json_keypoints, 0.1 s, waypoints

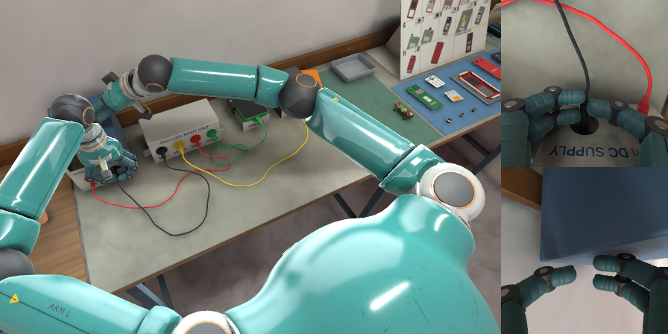R 710 223 1022, 60 58 -56, -70 72 0, 16, tips 0 -17 130, 12 16 130, -12 16 131. L 575 255 899, 3 -2 -100, 13 99 -1, 3, tips 0 11 129, 12 -7 129, -12 -10 131. Base. Camera 48 191 1531, 49 -31 -82, -53 -85 0
{"right": {"points": [638.5, 153.0, 1089.0, 722.5, 209.8, 1022.2, 697.5, 235.6, 1022.4], "thumb": [0.0, -16.9, 129.7], "index": [11.5, 16.4, 129.9], "middle": [-11.5, 15.7, 130.8]}, "left": {"points": [571.8, 257.1, 1018.9, 576.8, 266.4, 898.8, 573.7, 243.9, 899.1], "thumb": [0.0, 11.0, 128.7], "index": [11.5, -7.4, 129.4], "middle": [-11.5, -10.1, 130.7]}, "base": [0.0, 0.0, 0.000]}

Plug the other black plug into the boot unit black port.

{"right": {"points": [639.2, 154.3, 1076.2, 723.7, 208.9, 1008.0, 696.8, 236.8, 1008.0], "thumb": [0.0, -17.1, 129.5], "index": [11.5, 23.2, 135.8], "middle": [-11.5, 15.6, 130.9]}, "left": {"points": [572.1, 257.4, 1018.4, 576.7, 272.6, 898.2, 572.3, 237.9, 898.8], "thumb": [0.0, 17.1, 129.7], "index": [11.5, -16.0, 130.8], "middle": [-11.5, -16.1, 130.6]}, "base": [0.4, 0.0, -0.001]}
